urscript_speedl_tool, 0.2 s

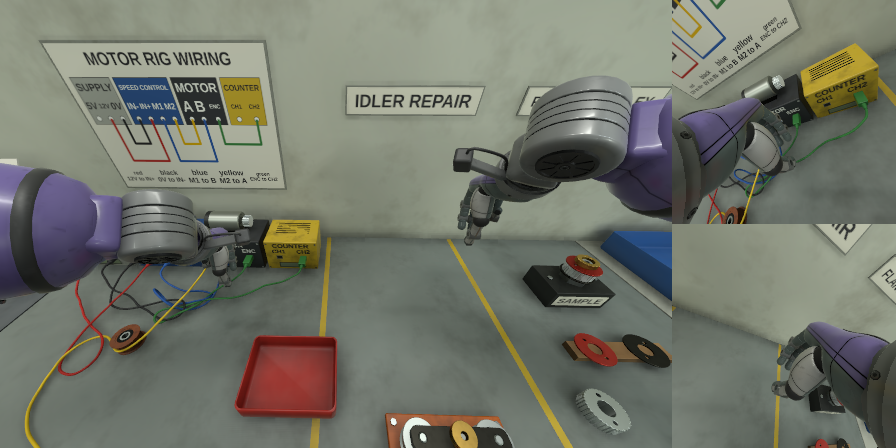R 239 252 322, 0 100 0, 33 0 94, 26, tips 15 26 124, 23 67 125, 6 67 125, -10 40 66. L -217 349 308, 0 100 1, 31 1 -95, 24, tips 15 -27 124, 24 -66 126, 6 -67 125, -10 -40 66. Base. Camera 445, 0 59 80, 100 0 0

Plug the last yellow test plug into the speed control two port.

speedl(in_tool([0.000, 0.000, 0.000, 0.00, 0.00, 0.00]), a=5) # right
rq_move(185) # right
set_thumb([0.000, 0.000, 0.000]) # right
set_index([0.000, 0.000, 0.000]) # right
set_middle([0.000, 0.000, 0.000]) # right
set_ring([0.000, 0.000, 0.000]) # right
speedl(in_tool([0.054, 0.079, 0.001, -0.03, -0.02, 1.07]), a=5) # left
rq_move(189) # left
set_thumb([0.000, 0.000, 0.000]) # left
set_index([0.000, 0.000, 0.000]) # left
set_middle([0.000, 0.000, 0.000]) # left
set_ring([0.000, 0.000, 0.000]) # left
set_base([0.000, 0.000, 0.00])
